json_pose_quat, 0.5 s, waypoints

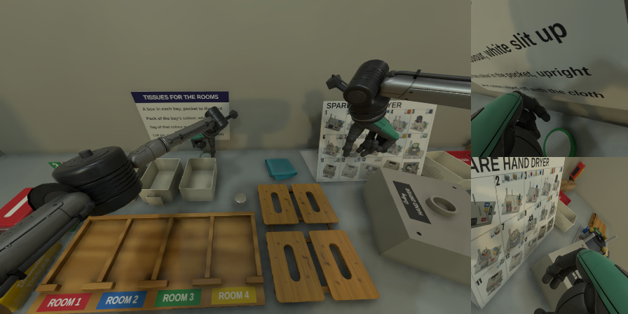R 483 -360 196, 0 0 -100, 15 -99 0, 34, tips 15 22 124, 23 71 125, 7 72 126, -10 40 66, -21 39 60. L 692 105 44, 1 0 -100, -70 -71 0, 41, tips 15 -9 125, 15 -86 126, 6 -43 74, -10 -41 66, -22 -39 59. Base. Camera 144 -3 482, 75 -3 -66, -3 -100 0
{"right": {"position": [0.483, -0.360, 0.196], "rotation": [0.001, -0.997, -0.077, 0.001], "gripper": 0.034, "thumb": [0.015, 0.022, 0.124], "index": [0.023, 0.071, 0.125], "middle": [0.007, 0.072, 0.126], "ring": [-0.010, 0.040, 0.066], "little": [-0.021, 0.039, 0.060]}, "left": {"position": [0.692, 0.105, 0.044], "rotation": [0.000, 0.926, -0.378, 0.004], "gripper": 0.041, "thumb": [0.015, -0.009, 0.125], "index": [0.015, -0.086, 0.126], "middle": [0.006, -0.043, 0.074], "ring": [-0.010, -0.041, 0.066], "little": [-0.022, -0.039, 0.059]}, "base": [0.000, 0.000, 0.000]}

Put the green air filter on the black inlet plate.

{"right": {"position": [0.483, -0.360, 0.197], "gripper": 0.035}, "left": {"position": [0.686, 0.113, 0.014], "rotation": [0.002, 0.926, -0.378, 0.001], "gripper": 0.046, "thumb": [0.015, -0.005, 0.125], "index": [0.015, -0.088, 0.126], "middle": [0.007, -0.043, 0.074], "ring": [-0.010, -0.040, 0.067]}}
